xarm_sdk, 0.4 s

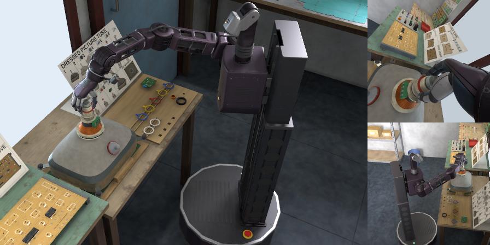R 612 157 1003, 0 2 -100, 80 60 1, 41, tips 12 12 105, 17 66 106, 3 67 105, -10 60 102, -23 62 92. Base. Camera 255 1304 2067, 0 -72 -70, -100 -3 3
arm.set_servo_cartesian([612.0, 157.2, 1003.2, 179.4, -0.8, 126.9])
arm.set_gripper_position(435)
arm.move_thumb(12.4, 12.5, 104.7)
arm.move_index(17.3, 66.1, 105.7)
arm.move_middle(2.9, 66.6, 104.9)
arm.move_ring(-10.2, 60.5, 101.9)
arm.move_little(-23.2, 62.4, 91.9)
base.move(0.0, 0.0, 0.0)

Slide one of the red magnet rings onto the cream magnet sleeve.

arm.set_servo_cartesian([611.5, 156.9, 982.5, 179.4, -0.7, 126.9])
arm.set_gripper_position(279)
arm.move_thumb(12.6, 16.6, 104.4)
arm.move_index(17.1, 63.2, 105.5)
arm.move_middle(3.0, 64.7, 104.5)
arm.move_ring(-10.2, 60.4, 101.9)
arm.move_little(-23.1, 62.2, 91.9)
base.move(0.1, 0.1, 0.0)
